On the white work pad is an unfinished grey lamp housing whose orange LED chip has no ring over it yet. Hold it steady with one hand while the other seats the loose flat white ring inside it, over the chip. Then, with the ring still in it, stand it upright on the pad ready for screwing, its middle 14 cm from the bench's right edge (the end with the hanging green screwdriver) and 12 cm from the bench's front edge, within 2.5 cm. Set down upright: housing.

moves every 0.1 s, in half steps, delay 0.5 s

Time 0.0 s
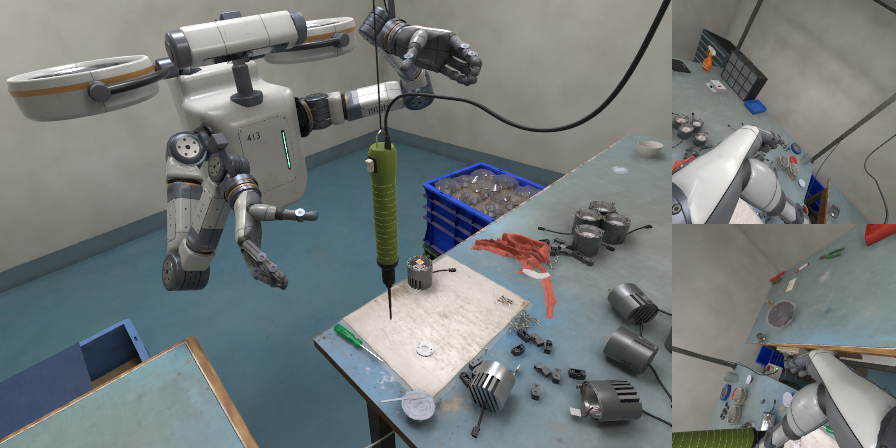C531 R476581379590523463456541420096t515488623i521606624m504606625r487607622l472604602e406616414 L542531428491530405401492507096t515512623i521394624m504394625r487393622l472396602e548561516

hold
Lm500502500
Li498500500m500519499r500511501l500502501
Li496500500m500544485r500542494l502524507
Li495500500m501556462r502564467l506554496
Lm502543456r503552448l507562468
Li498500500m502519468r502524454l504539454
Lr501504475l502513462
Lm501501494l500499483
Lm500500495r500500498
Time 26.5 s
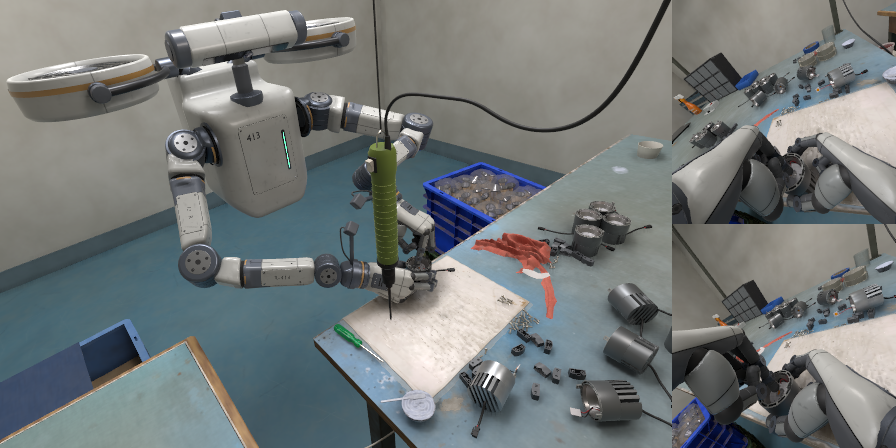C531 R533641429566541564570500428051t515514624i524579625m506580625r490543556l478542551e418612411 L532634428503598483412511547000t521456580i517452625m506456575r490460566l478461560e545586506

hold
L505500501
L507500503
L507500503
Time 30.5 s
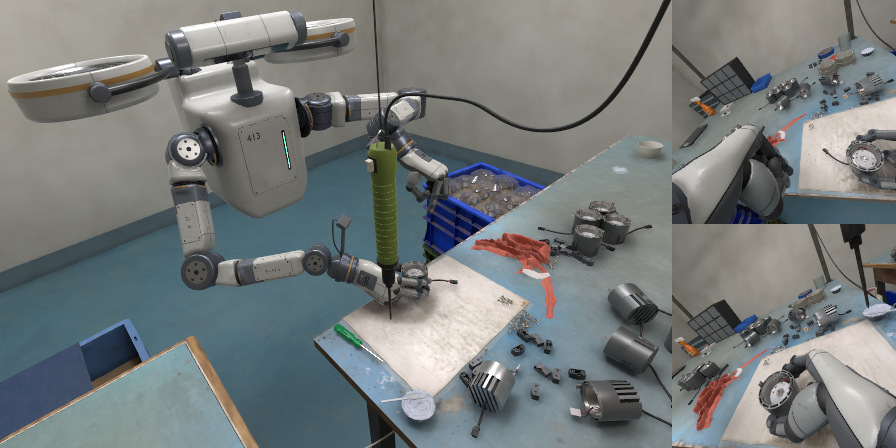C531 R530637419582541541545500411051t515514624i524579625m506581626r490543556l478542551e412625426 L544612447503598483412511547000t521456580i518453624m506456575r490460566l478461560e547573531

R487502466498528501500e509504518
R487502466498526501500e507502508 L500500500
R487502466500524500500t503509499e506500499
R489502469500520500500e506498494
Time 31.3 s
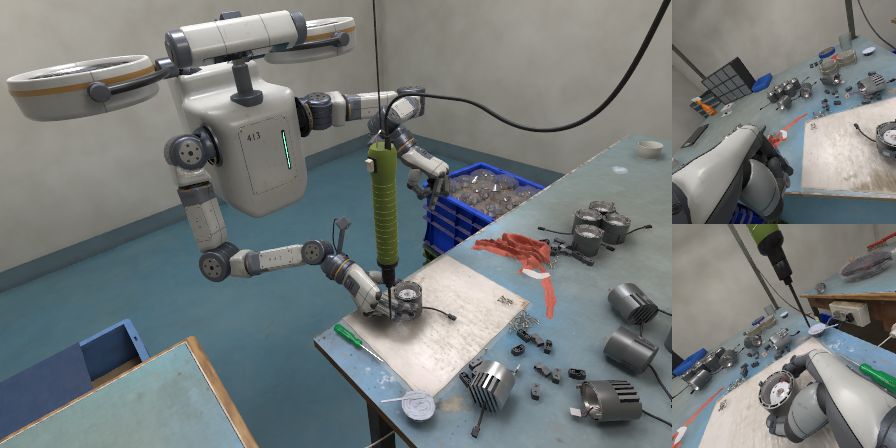C531 R524637404591541503504500400050t515514624i524579625m506581626r490543556l478542551e414632442 L544611448503598483412510547000t521456580i518453624m506456575r490460566l478461560e547572532

R492502479500514500500e508498498
R494502482498512501500
R495506487498508501500
R497512490500506500500
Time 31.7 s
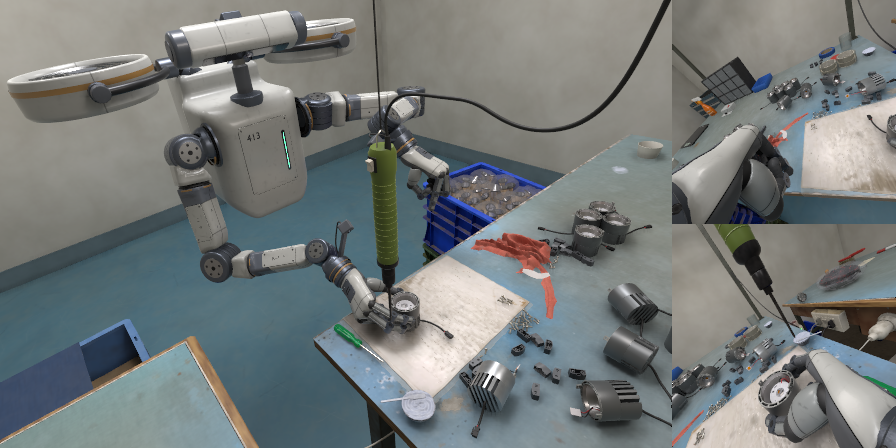C531 R521638395590541487485500401050t516514624i524579625m506580625r490543556l478542551e416631440 L544611448503598483412510547000t521456580i518453624m506456575r490460566l478461560e547572532

R499514494
R499512498
R498510501
hold
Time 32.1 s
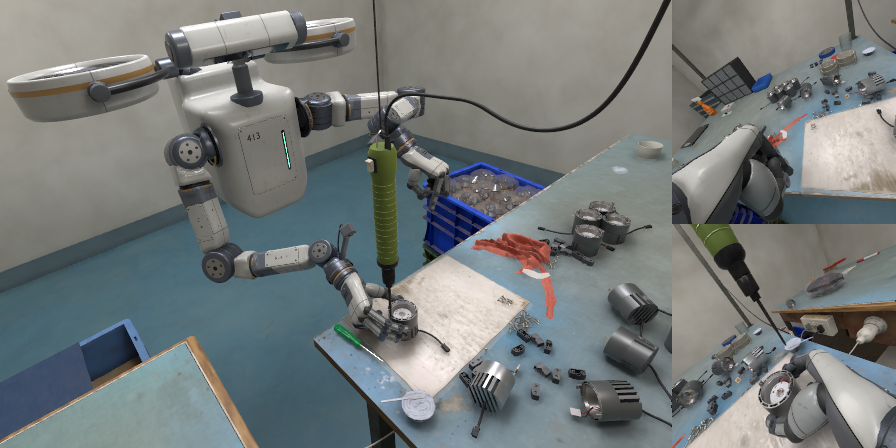C531 R520638391589541479476500403051t516514624i524579625m506580625r490543556l478542551e417631440 L544611448503598483412510547000t521456580i518453624m506456575r490460566l478461560e547572532

hold
Rt498509500
Rt498506500i500497500m499497500
Rt499502500i500499500m500499500
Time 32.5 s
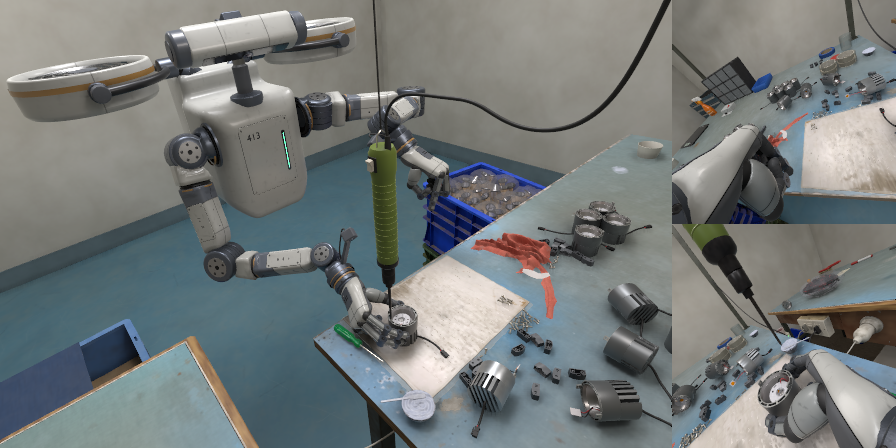C531 R519640389588540475473500404051t517514624i524579625m506580625r490543556l478542551e418631440 L544611448503598483412510547000t521456580i518453624m506456575r490460566l478461560e547572532

Rt500499500i500501500m500501500
Rt500497500i500503500m500503500
Rt500495500i500505500m500505500
R500502500t499487500i500512500m500512500r500500503l500498504
Rt498490500m500509500r500499504
Rr500498507l501498508
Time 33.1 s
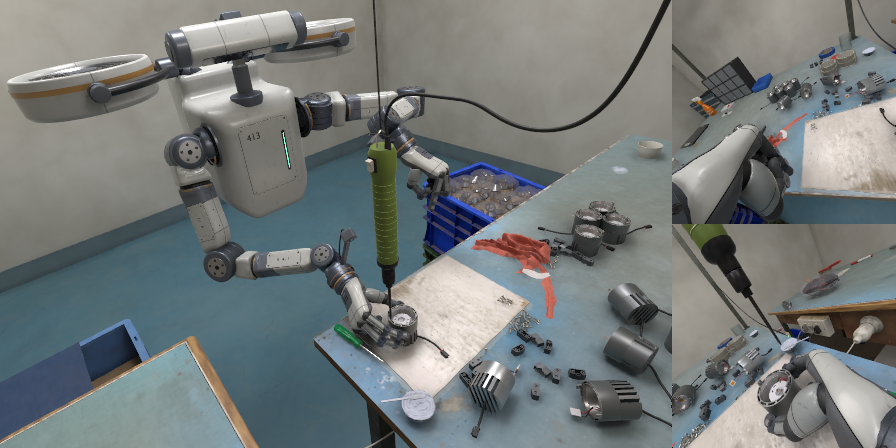C531 R519640389588540475473500404051t517514624i524579625m506581626r490543556l478542551e418631440 L544611448503598483412510547000t521456580i518453624m506456575r490460566l478461560e547572532

Rr500499504
Rr500500504l501499506
R497502499t499500500r500500502l500500506
R489500502r500500502l500500506
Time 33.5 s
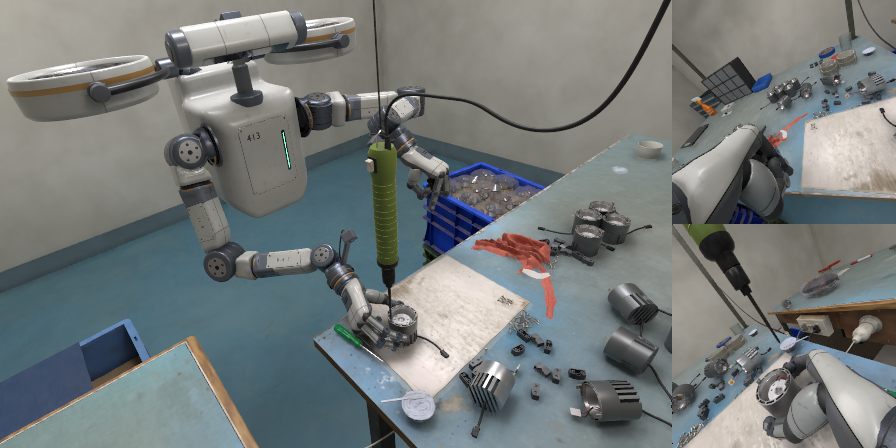C531 R519641389588541475473500404063t517508625i524585626m507587626r490542556l478541551e418631440 L544611448503598483412510547000t521456580i518453624m506456575r490460566l478461560e547572532

R477498504
R463492508r500499501l500501503
R453486511l500500502e452502494
R448476515l501500500e445500491
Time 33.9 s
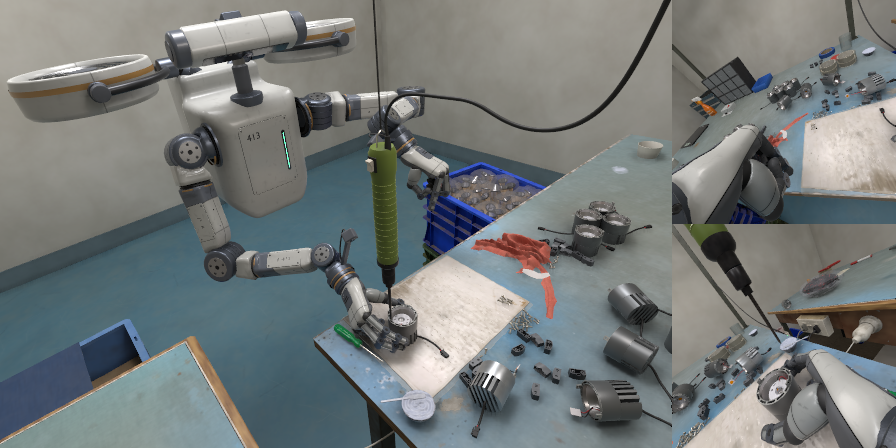C531 R519641389588541475473500404076t516501624i524592625m507592626r490541563l479539558e418631441 L544611448503598483412511547000t521456580i518453624m506456575r490460566l478461560e547572532

R445470517l500500498e444500496
R446468516e449498500
R454468513l500500498e457496502
R464474510l500500498e468496501
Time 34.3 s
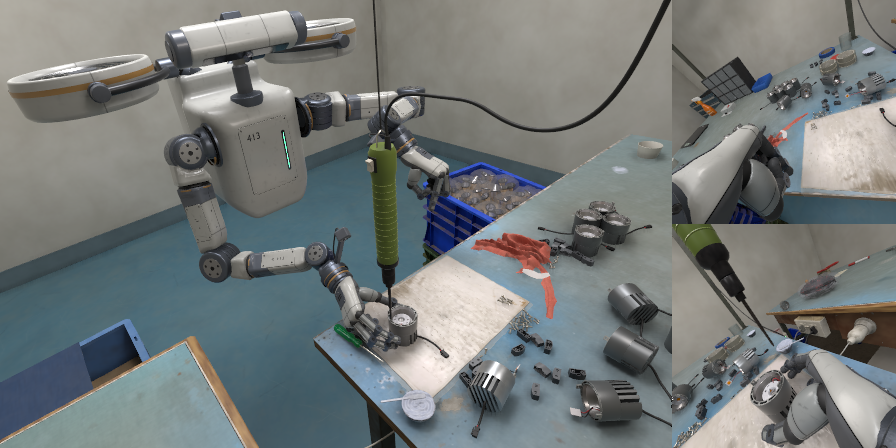C531 R514640390588541475473500404076t515501624i524592625m507592626r490541565l479539564e413632441 L544611448503598483412510547000t521456580i518453624m506456575r490460566l478461560e547572532

R472480507
R486490504l500500498
hold
hold
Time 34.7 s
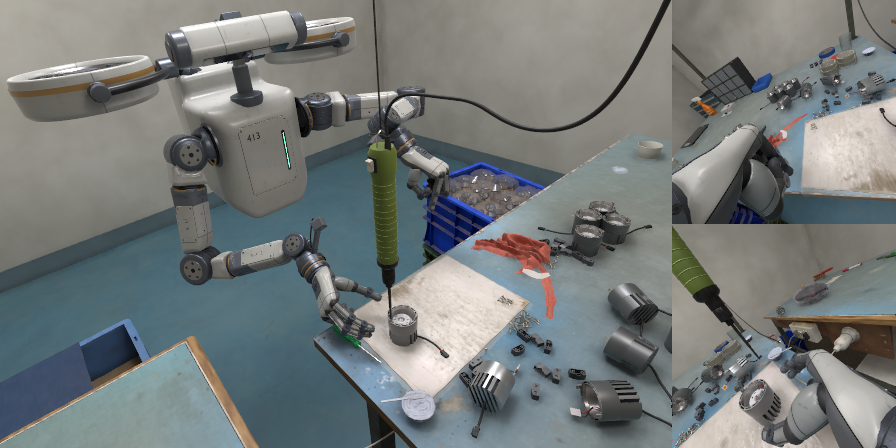C531 R502634394588541475473500404076t515501624i524592625m507592626r490540566l479539563e402632440 L544611448503598483412510547000t521456580i518453624m506456575r490460566l478461560e547572532

hold
hold
hold
hold
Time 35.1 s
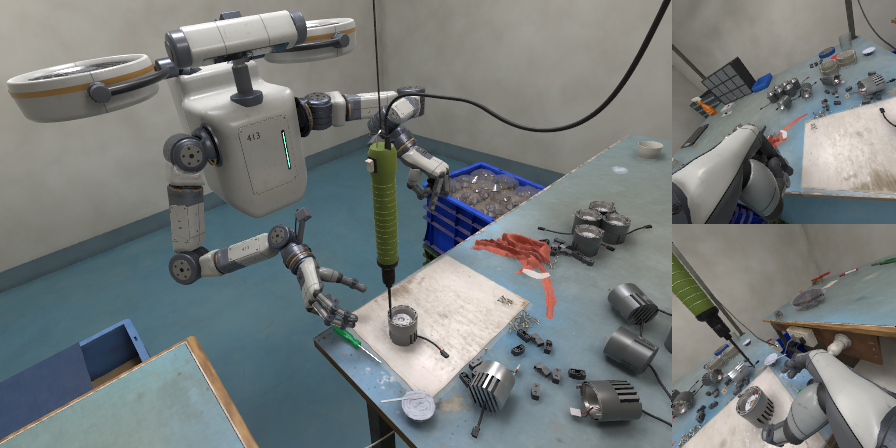C531 R496630395588541475473500404076t515501624i524592625m507592626r490540566l478539561e396631441 L544611448503598483412510547000t521456580i518453624m506456575r490460566l478461560e547572532

hold
hold
hold
hold
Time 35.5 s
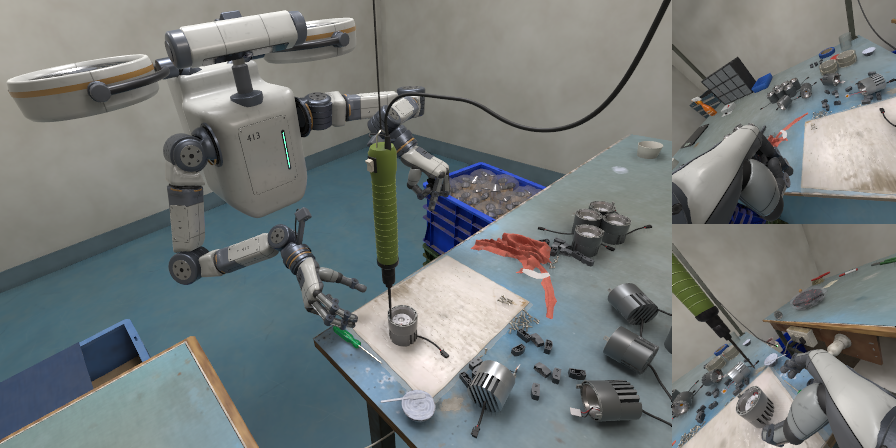C531 R496630395588541475473500404076t515501624i524592625m507592626r490540566l478539560e396631441 L544611448503598483412510547000t521456580i518453624m506456575r490460566l478461560e547572532

hold
hold
hold
hold
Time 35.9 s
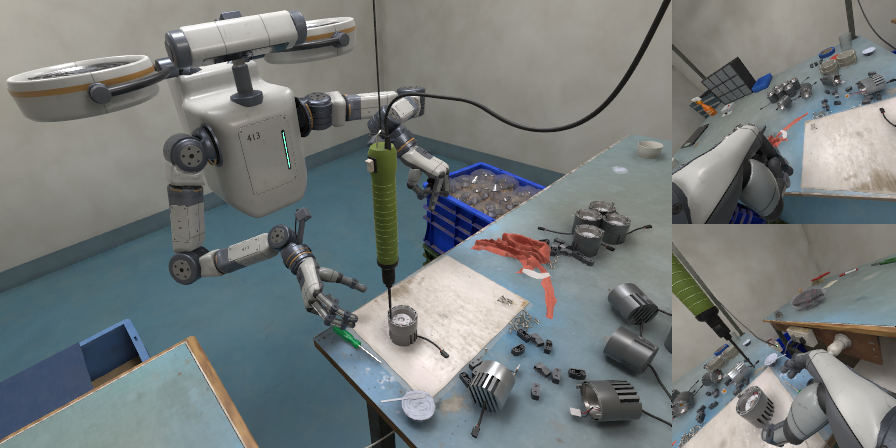C531 R496630395588541475473500404076t515501624i524592625m507592626r490540566l478539560e396631441 L544611448503598483412510547000t521456580i518453624m506456575r490460566l478461560e547572532

done
